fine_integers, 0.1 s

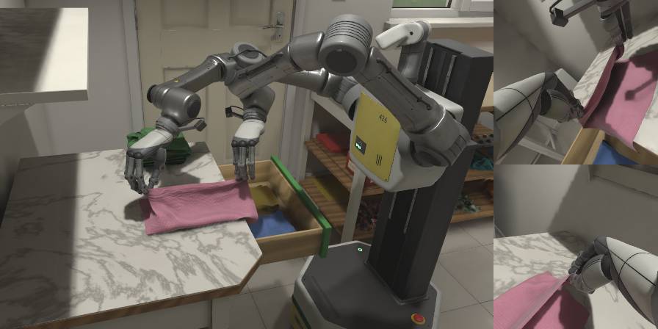R 821 84 882, 12 30 -95, 90 36 23, 0, tips 18 45 132, 25 59 134, 6 63 136, -11 57 131. L 574 82 885, 7 35 -93, -55 -77 -33, 0, tips 18 -47 135, 24 -57 137, 7 -54 135, -11 -51 131. Base. Camera 899 1001 1457, -30 -82 -49, -95 32 5
82112,8393,88196,-16622,-25399,-4941,0,1787,4534,13211,2462,5878,13400,641,6297,13560,-1100,5702,13114,57407,8151,88455,-26544,8082,515,0,1781,-4668,13503,2406,-5736,13662,667,-5382,13546,-1128,-5140,13147,0,0,0

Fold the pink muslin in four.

82140,6583,87117,-16458,-25047,-5397,0,1910,5863,12691,2312,5160,13113,615,5602,13244,-1103,5742,13116,57425,6541,87298,-26209,8011,711,0,2081,-6868,12603,2167,-4245,13084,590,-4769,13242,-1128,-5192,13142,10,16,0
